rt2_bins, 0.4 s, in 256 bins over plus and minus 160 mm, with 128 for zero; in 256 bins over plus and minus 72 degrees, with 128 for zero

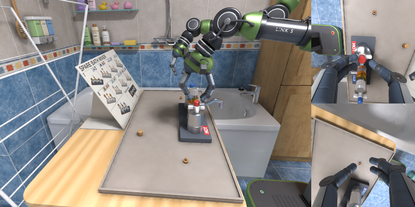R 660 -308 143, 0 0 -100, -88 -47 0, 29, tips 0 -24 146, 12 23 147, -12 23 146. L 613 87 167, -1 -1 -100, 100 -4 -1, 26, tips 0 22 145, 12 -21 147, -12 -21 147. Base. Camera 686 650 406, 11 -90 -43, -99 -11 -3

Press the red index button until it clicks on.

0 128 128 128 128 128 128 195 128 128 128 128 128 128 128 128 128 112 128 125 129 127 128 201 128 128 128 128 128 128 128 128 128 128 128 128
